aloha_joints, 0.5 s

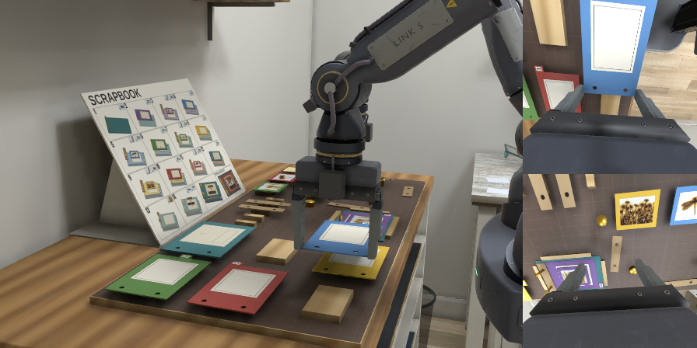R joints -18 30 -2 102 -22 57 29, 447 -122 83, 0 0 -100, 1 -100 0, 92. L joints 13 11 3 115 -26 54 -84, 371 309 83, 0 0 -100, -100 -1 0, 94. Torso joints 494. Base. Camera 190 1128 374, 33 -92 -22, -94 -34 1
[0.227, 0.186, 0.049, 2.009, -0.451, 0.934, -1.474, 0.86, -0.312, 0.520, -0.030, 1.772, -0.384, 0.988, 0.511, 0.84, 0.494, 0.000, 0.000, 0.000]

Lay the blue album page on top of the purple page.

[-0.047, 0.310, 0.167, 2.029, -0.491, 0.945, -1.037, 0.77, -0.080, 0.557, -0.067, 1.569, -0.365, 1.054, 0.202, 0.84, 0.495, 0.000, 0.000, 0.000]
